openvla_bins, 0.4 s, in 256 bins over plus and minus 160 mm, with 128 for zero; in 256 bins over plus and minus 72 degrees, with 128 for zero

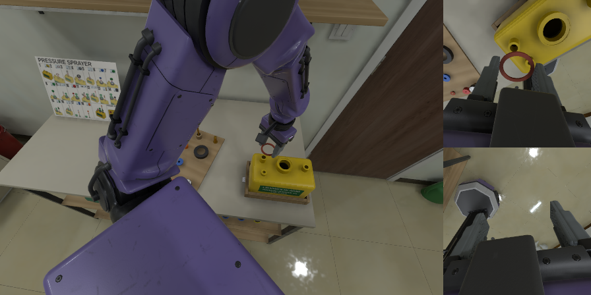R 652 365 94, 0 56 83, 67 62 -42, 94. L 161 0 609, -1 56 83, 58 68 -45, 50. Base. Head 48 56. Camera 747, 0 -56 -83

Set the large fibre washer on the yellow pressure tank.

128 128 128 128 128 128 255 169 144 134 128 134 137 127 128 128 128 128 128
